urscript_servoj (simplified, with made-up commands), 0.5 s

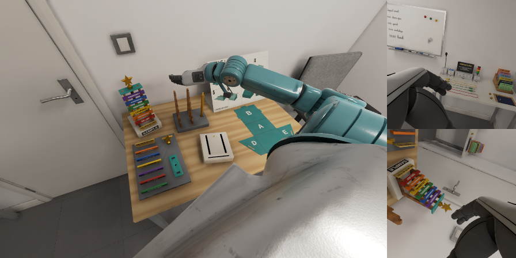R joints 0 66 1 119 47 -32 -55, 520 -398 1144, 83 -39 -40, 41 91 -4, 96, tips 15 -12 123, 21 106 124, 4 106 125. L joints 26 119 -5 138 -118 89 -22, 381 484 1345, 75 14 -64, 15 -99 -4, 96, tips 15 12 123, 21 -106 124, 4 -106 125. Torso joints 428. Base. Head -42 51. Camera 90 -51 1479, 47 -42 -78, -67 -75 0
right: servoj([0.0040, 1.1577, 0.0122, 2.0704, 0.8217, -0.5503, -0.9611])
right: rq_move(0)
right: set_thumb([0.015, -0.012, 0.123])
right: set_index([0.021, 0.106, 0.124])
right: set_middle([0.004, 0.106, 0.125])
left: servoj([0.4574, 2.0686, -0.0922, 2.4016, -2.0631, 1.5614, -0.3840])
left: rq_move(0)
left: set_thumb([0.015, 0.012, 0.123])
left: set_index([0.021, -0.106, 0.124])
left: set_middle([0.004, -0.106, 0.125])
set_torso([0.428])
set_base([0.000, 0.000, 0.0000])
set_head([-0.7290, 0.8866])

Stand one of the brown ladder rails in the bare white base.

right: servoj([-0.0491, 1.2016, 0.0703, 2.0497, 1.0901, -0.6833, -0.9724])
left: servoj([0.4559, 2.0680, -0.0934, 2.4026, -2.0652, 1.5616, -0.3821])
